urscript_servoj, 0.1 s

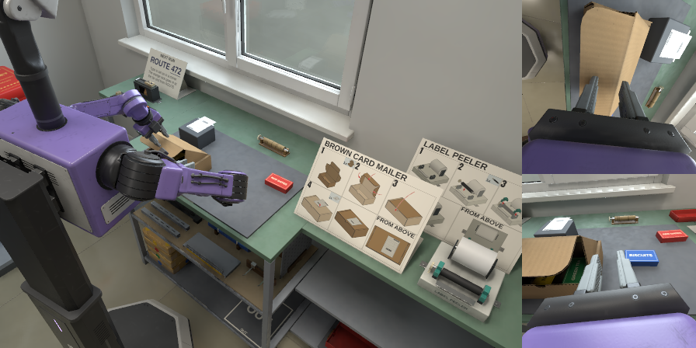R joints 56 27 72 119 -73 134 50, 443 -59 937, 95 -14 -28, -11 -99 12, 29. L joints 50 37 119 122 3 117 109, 473 83 986, 40 -7 -91, 90 -16 41, 37. Torso joints 824. Base. Camera -400 -815 1830, 67 36 -65, 48 -88 1
servoj([0.9748, 0.4666, 1.2575, 2.0723, -1.2688, 2.3342, 0.8795]) # right
rq_move(178) # right
servoj([0.8642, 0.6413, 2.0767, 2.1246, 0.0523, 2.0433, 1.8987]) # left
rq_move(153) # left
set_torso([0.824])
set_base([0.000, 0.000, 0.0000])

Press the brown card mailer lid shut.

servoj([1.0831, 0.6363, 1.4782, 2.1652, -0.6051, 1.9453, 0.7380]) # right
servoj([0.8615, 0.6418, 2.0770, 2.1239, 0.0520, 2.0402, 1.8995]) # left
set_torso([0.825])
set_base([0.000, 0.000, -0.0001])
